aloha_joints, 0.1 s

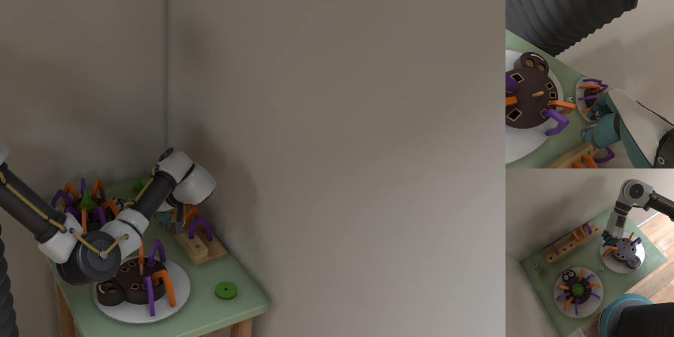R joints 12 39 93 85 -93 -108, 427 -313 137, 37 19 -91, -34 94 6, 12, tips 15 28 124, 15 66 125, 7 44 68, -10 40 61, -21 39 55. Torso joints 460. Base. Camera -668 -1060 1156, 77 35 -54, 45 -89 7
[0.202, 0.684, 1.631, 1.488, -1.622, -1.891, 0.13, 0.015, 0.028, 0.124, 0.015, 0.066, 0.125, 0.007, 0.044, 0.068, -0.010, 0.040, 0.061, -0.021, 0.039, 0.055, 0.460, 0.000, 0.000, 0.000]

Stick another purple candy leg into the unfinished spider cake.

[0.227, 0.669, 1.604, 1.341, -1.360, -1.604, 0.12, 0.015, 0.028, 0.124, 0.015, 0.067, 0.125, 0.006, 0.045, 0.072, -0.010, 0.041, 0.063, -0.021, 0.039, 0.057, 0.460, 0.000, 0.000, 0.000]
